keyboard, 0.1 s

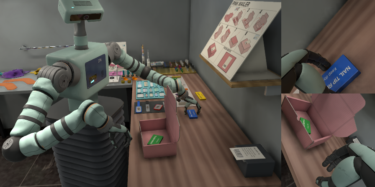R -109 538 744, 0 100 0, 92 0 39, 22, tips 12 22 104, 18 57 106, 3 56 105. L 276 675 1226, -1 100 0, -100 -1 -1, 62, tips 12 -2 105, 18 -76 106, 4 -77 105. Base. Camera 688, -2 40 92, 100 6 0

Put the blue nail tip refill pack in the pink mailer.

R> x1 L> x7 thumb 0 -2 0 index 0 2 0 middle 0 2 0
